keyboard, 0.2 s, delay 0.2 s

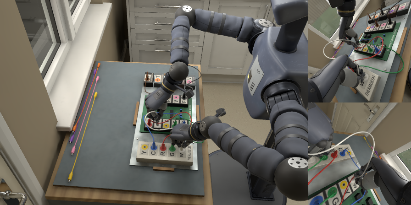R 16 891 786, 0 100 0, -86 0 -50, 0, tips 14 37 124, 24 50 126, 6 46 124, -10 41 58, -21 41 53. L 111 896 662, 0 100 0, 77 0 -64, 0, tips 15 -38 124, 23 -44 124, 6 -53 126, -10 -43 56, -22 -42 51. Base. Camera 977, 0 71 70, 100 -1 0

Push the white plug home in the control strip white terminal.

R> d2 f3 w1
